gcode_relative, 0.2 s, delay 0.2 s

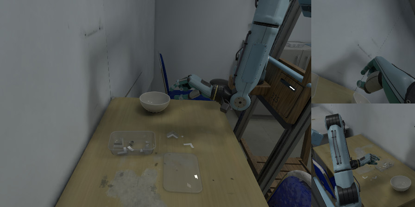R 615 219 181, 82 -25 -52, 50 -13 86, 10, tips 15 29 125, 15 65 126, 6 43 74, -10 40 66, -21 39 59. Camera 660 990 524, 3 -89 -45, -100 -5 2

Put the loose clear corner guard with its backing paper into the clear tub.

G91 G1 X-2.4 Y5.7 Z-12.6 A-5.4 B5.4 C3.5 S10.6
